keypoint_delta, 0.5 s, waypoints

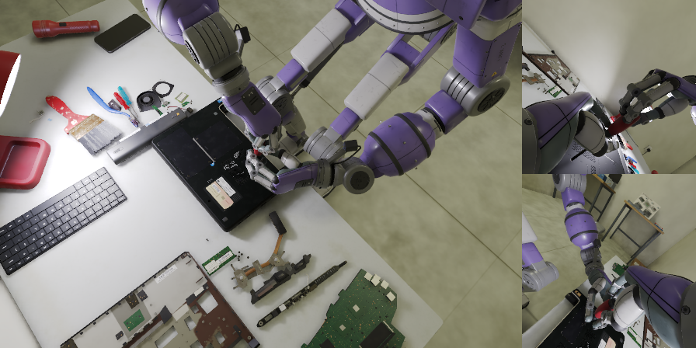R 44 630 399, 0 100 -4, 79 -2 -62, 12, tips 15 35 123, 23 63 125, 5 61 124, -10 43 56. L 38 681 398, -80 2 60, 60 5 80, 9, tips 16 -30 125, 21 -54 125, 4 -54 125, -10 -35 99. Base. Camera 788, 7 89 45, 100 -8 0

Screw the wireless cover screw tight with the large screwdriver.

R503504501530500498470500499t505529487i498482494m501487494r500500500 L500500500496500496502501503t500500499i501499500m500501499r500502501 B500500500
